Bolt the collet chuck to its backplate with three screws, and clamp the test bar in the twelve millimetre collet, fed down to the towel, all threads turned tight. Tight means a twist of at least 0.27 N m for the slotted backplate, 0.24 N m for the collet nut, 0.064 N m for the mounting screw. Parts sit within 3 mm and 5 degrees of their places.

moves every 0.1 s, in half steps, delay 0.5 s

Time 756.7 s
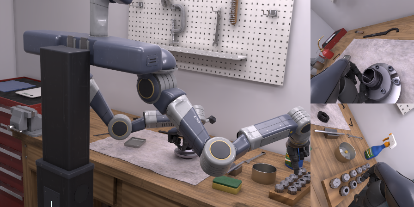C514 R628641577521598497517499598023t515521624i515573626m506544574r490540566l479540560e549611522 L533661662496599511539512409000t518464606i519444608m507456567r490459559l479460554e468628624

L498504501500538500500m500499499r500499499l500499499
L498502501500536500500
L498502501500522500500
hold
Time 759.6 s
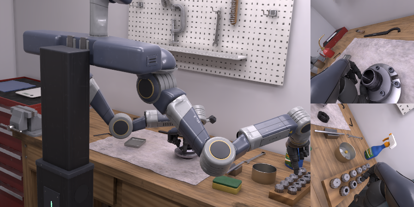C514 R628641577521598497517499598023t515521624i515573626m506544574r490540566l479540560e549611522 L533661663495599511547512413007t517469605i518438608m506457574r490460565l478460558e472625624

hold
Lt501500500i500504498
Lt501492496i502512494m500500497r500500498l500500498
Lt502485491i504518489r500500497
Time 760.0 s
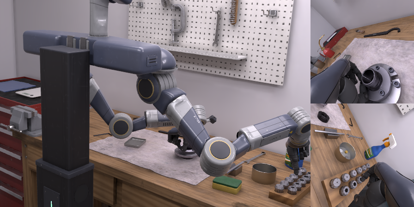C514 R628641577521598497517499598023t515521624i515573626m506544574r490540566l479540560e549611522 L534661663495599511547512413001t517466605i518443608m506457574r490459566l479461559e472625624

Lt503482490i504519488m500500497l501500497
Lt503481489i504519487m500500497r500500497
Lm500500497r500500497l501499498
L494506502500508500500m500500497l500500498
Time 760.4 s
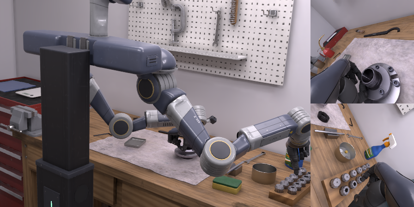C514 R628641577521598497517499598023t515521624i515573626m506544574r490540566l479540560e549611522 L534662662494599511547512413000t518463604i518442607m506457574r490459566l479461559e472625624

L494506502500522500500m500500497r500500497l500500498
L494506502501532502500
L496506502501536502500m500500497r499499497l500499498
L496506502500538500500
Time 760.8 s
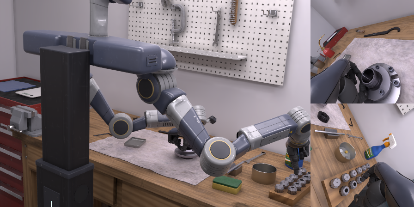C514 R628641577521598497517499598023t515521624i515573626m506544574r490540566l479540560e549611522 L533662662494599511547512413000t518463604i519443607m506457570r490460562l479461556e472625624

L497506503500538500500
L497506503501538502500i504520486m500499498r500499499l500499499
L496506502501538502500
L496506502500538500500
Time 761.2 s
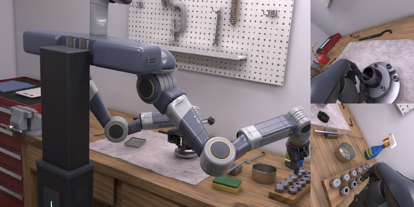C514 R628641577521598497517499598023t515521624i515573626m506544574r490540566l479540560e549611522 L533661662496599512531512406000t519463605i519442608m506457566r491460559l479461553e468628625

L498506501500538500500m500499499r500499499l500499499
L498506501500530500500
hold
hold
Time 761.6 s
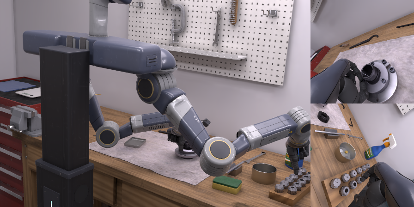C514 R628641577521598497517499598023t515521624i515573626m506544574r490540566l479540560e549611522 L533661663499599512504512401000t520463605i519442608m506456563r490458557l478459552e460634626

L498500501500500500500
hold
hold
L497500499t499481488
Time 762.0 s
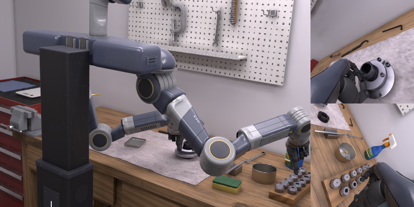C514 R628641577521598497517499598023t515521624i515573626m506544574r490540566l479540560e549611522 L534661663503599512481512403000t521463605i518442608m506455562r490458556l478458551e452638628

L497498499
hold
hold
hold
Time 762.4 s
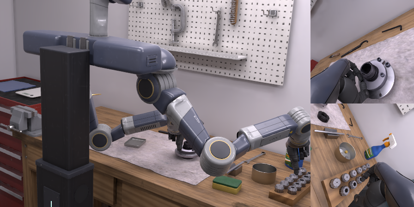C514 R628641577521598497517499598023t515521624i515573626m506544574r490540566l479540560e549611522 L534661663503599512481512402000t521463605i519443608m506455562r490457556l478458551e452639628

Lt499482489
Lt499491495i502510494
Lt500501500i500501500
Lt501502500i500498500
Lt501503500i500497500
Lt500504501i499496500
Lt500504500i499496500
Lt500503501
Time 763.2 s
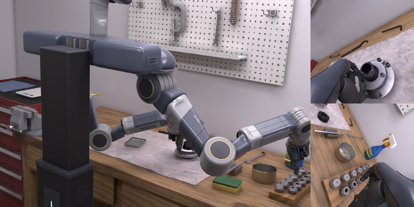C514 R628641577521598497517499598023t515521624i515573626m506544574r490540566l479540560e549611522 L534661663503599512481512403000t519463605i519443608m506455562r490457556l478458551e452639628

Lt500502500i500499500
Lt500502500
hold
L496498500
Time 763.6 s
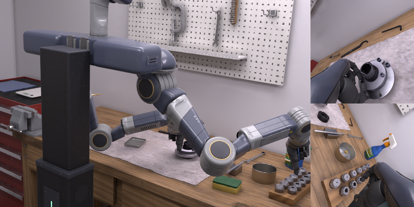C514 R628641577521598497517499598023t515521624i515573626m506544574r490540566l479540560e549611522 L534661663503599512481512403004t520466606i518439608m506455562r490457556l478458551e452639628

L496494500
L496478500501502502500
L496460502501504502500t499500501i500499500m500501505r500502503l500501501
L488452507500512500500t498509501i499491499m500501506r500502506l501502505
L477456513500522500500t497517505i498483502m500500506r500502506l500502503
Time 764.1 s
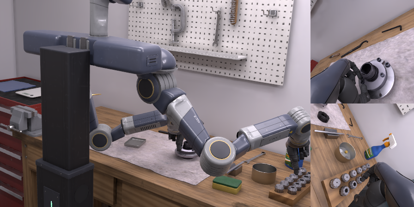C514 R628641577521598497517499598023t515521624i515573626m506544574r490540566l479540560e549611522 L534661663503599512481512403007t520469605i518437608m506455562r490457556l478458551e452639628

L467464520499532503500t496517510i497477514m500500506r500500503l501501505
L459470525497538503500t498520516i499477517m500500505r500500502l501501504
L457476526499542503500t500523513i500480511m500501504r500500502l501501504
L455480527499544503500t501517507r500500502l500500502
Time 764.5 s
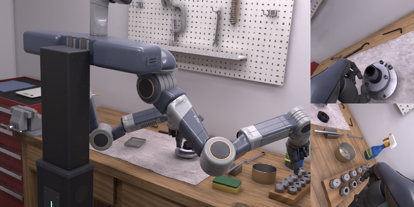C514 R628641577521598497517499598023t515521624i515573626m506544574r490540566l479540560e549611522 L533655664502599512478512403008t519470606i518436608m506456565r490459558l478459552e453638628

L456486529497546503500t499508501i500496500r500500502
L454494530499546503500t499503500r500500502l500500501
L452502530499544503500
L452506530499544503500
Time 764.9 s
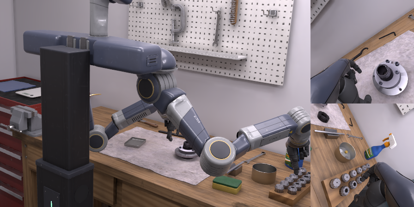C514 R628641577521598497517499598023t515521624i515573626m506544574r490540566l479540560e549611522 L526648668503599510454510412047t516494621i515406624m506456572r490460563l479461558e447641630

L452508530499544503500
L452508530497544503500
L452506530497544503500
L454506530499544503500
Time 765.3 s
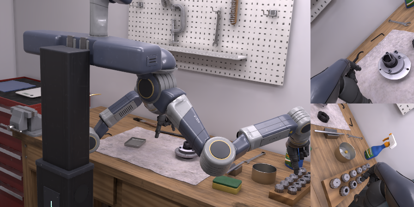C514 R628641577521598497517499598023t515521624i515573626m506544574r490540566l479540560e549611522 L516646674504600508427508433065t515508624i515399625m506457574r490460566l479461559e438644633

L454508530499546503500
L452508530497546503500
L452508530497544503500
L453506532499544503500
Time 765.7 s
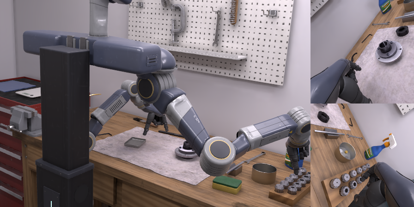C514 R628641577521598497517499598023t515521624i515573626m506544574r490540566l479540560e549611522 L505648682503600504407505464065t515508624i515399625m506457574r490460566l479461560e432645634

L454506530499544503500
L455506527499542503500
L463506521499534503500
L476504514499522503500
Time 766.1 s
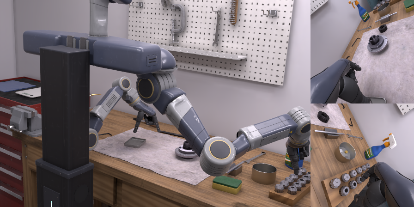C514 R628641577521598497517499598023t515521624i515573626m506544574r490540566l479540560e549611522 L496649688503600502400503494065t515508624i515399625m506457574r490460566l479461560e434644637

L486500508499512503500
L493500503
hold
hold
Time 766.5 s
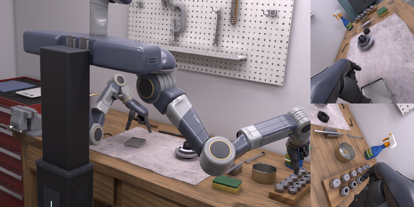C514 R628641577521598497517499598023t515521624i515573626m506544574r490540566l479540560e549611522 L487651694502600501403501526065t515508624i515399625m506457574r490460566l479461560e438642645

hold
hold
hold
Li501499500m500500506
